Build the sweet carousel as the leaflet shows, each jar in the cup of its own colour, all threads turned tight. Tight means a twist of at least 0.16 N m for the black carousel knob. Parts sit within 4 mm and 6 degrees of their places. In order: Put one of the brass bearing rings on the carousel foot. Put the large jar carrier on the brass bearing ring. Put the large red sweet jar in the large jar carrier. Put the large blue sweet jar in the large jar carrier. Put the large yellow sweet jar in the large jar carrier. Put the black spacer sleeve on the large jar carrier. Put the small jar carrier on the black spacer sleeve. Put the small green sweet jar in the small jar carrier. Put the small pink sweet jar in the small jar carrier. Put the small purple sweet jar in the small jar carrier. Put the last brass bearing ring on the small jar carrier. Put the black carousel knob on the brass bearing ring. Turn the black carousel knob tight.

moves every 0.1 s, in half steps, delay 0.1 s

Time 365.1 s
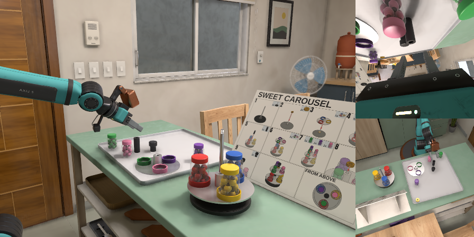C513 R464577524561562549437500578044

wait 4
R498510499
R498522499
R498540499
R498548499
R498552499
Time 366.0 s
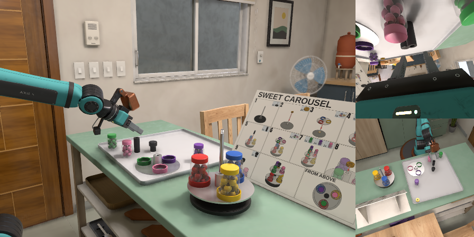C513 R464580524561562549437500578044

R498548499
R497540500
R498528499
R497516500500498500500
R498510499
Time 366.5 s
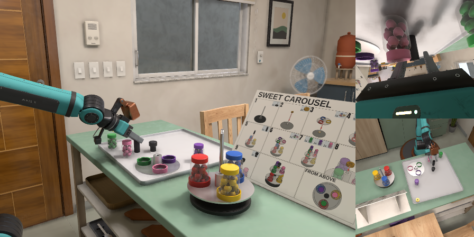C513 R464589524561562549437500578044

hold
hold
hold
R498498499500500500460
R498496499500500500460
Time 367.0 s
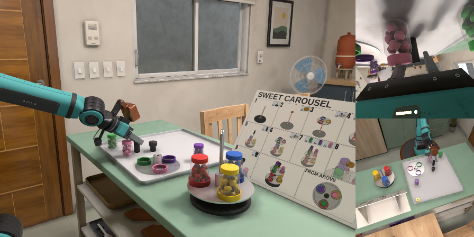C513 R464590524560562550436500577044

R497496500500500500460
R497496500500500500477
R497498500
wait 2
R498484499
R500466497
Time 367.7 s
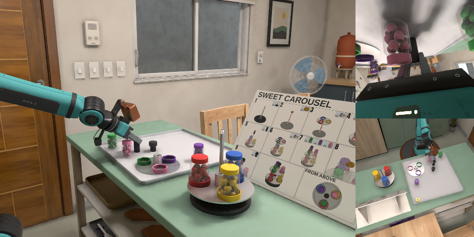C513 R464590524560563550436500577023

R502440494500504500500
R506420487500508500500
R522404464500516500500
R538400436500522500500
R556404412500526500500
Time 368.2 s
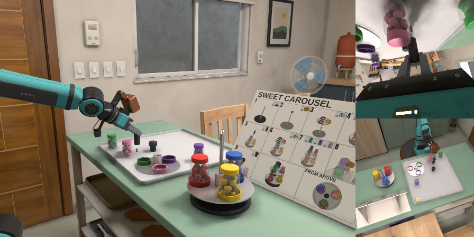C513 R465580522562563548439500579023

R568412396498528499500
R573422388498528499500
R576430382498528499500
R577436378498528499500
R577438376498528499500
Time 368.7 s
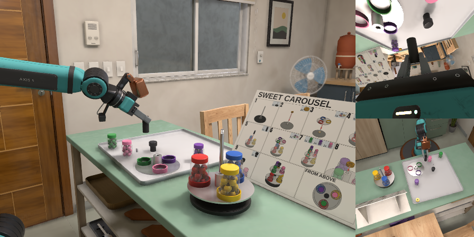C513 R476564506568563538452500587023

R579440374499528497500
R580444374501528498500
R579446372501528498500
R579448371500528500500
R579450372498528499500
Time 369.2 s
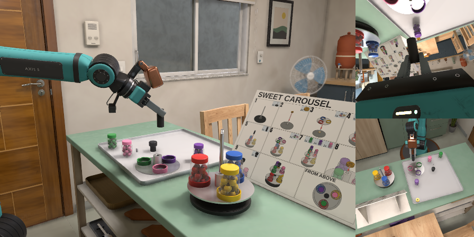C513 R492552480574563524469499595023

R580450371498528499500
R581452372498528500500
R580454372498528500500
R576456375498528498500
R573460381498528498500
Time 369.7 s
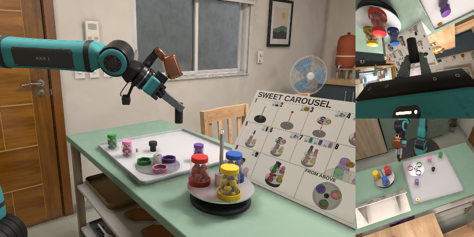C513 R508543456577563511487500599023

R565466394500528498500
R554472411500526498500
R538480435500522500500
R524484458498516498500
R511490478498510500500
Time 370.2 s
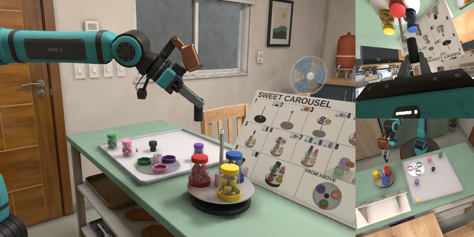C513 R519537437578563498502499600023

R503494490498506498500
R500496498500504500500
R500498500
hold
hold
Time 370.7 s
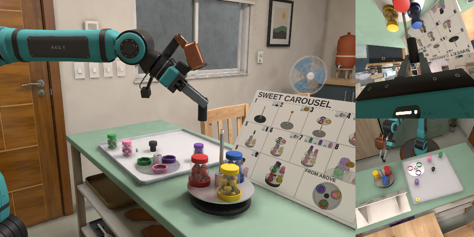C513 R522536433578563493509500600023

hold
hold
hold
R496498502
hold
hold
hold
R496496500
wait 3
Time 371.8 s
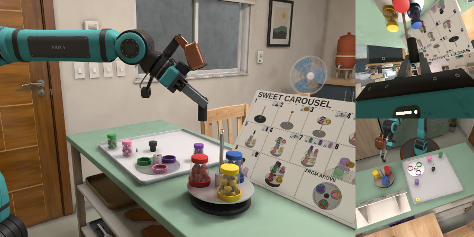C513 R522536433577563493509500600023

R510498495
R525498488
R544500478
R558500473
R556502473
R546504476
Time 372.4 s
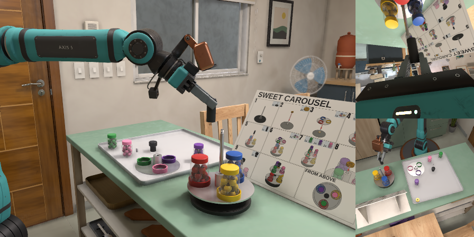C513 R528536430577563493509500600023

R531508483
R515512491
R506516497
R500518500
R498522502
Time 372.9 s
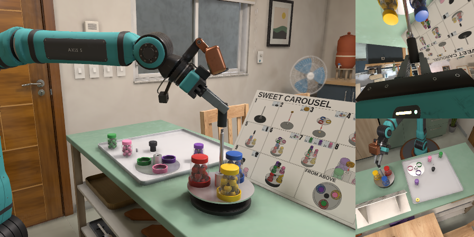C513 R534539427577563493509500600023

R498526502
R496532502
R496540502
R496562502
R496582500
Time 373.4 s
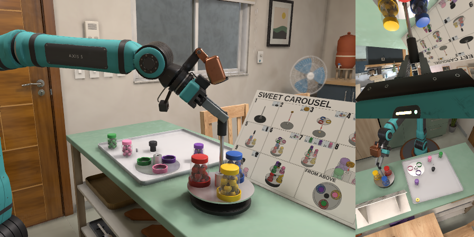C513 R534545428578563493509500600023

R496598500
R496602500
R496592500
R496578500
R496558500
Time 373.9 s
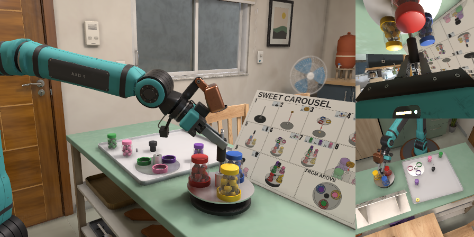C513 R534564427578563493509500600023

R496540500
R496526500
hold
R496506500
hold
